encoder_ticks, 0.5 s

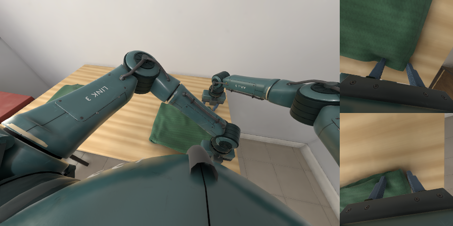R joints 84 13 -111 54 -85 64 -138, 601 -113 27, 10 1 -99, 1 -100 0, 56. L joints 90 -12 -118 92 88 -62 106, 301 -119 19, 1 -1 -100, 1 -100 1, 56. Torso joints 401. Base. Head 12 50. Camera 104 16 525, 63 13 -77, 21 -98 0
3009,2199,786,2668,1079,2779,473,56,3072,1907,708,3099,3047,1346,3257,56,401,0,0,2048,2185,2617

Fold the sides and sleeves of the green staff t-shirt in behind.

3005,2199,786,2666,1078,2776,471,48,3068,1909,704,3101,3039,1354,3260,46,401,0,0,2048,2183,2615
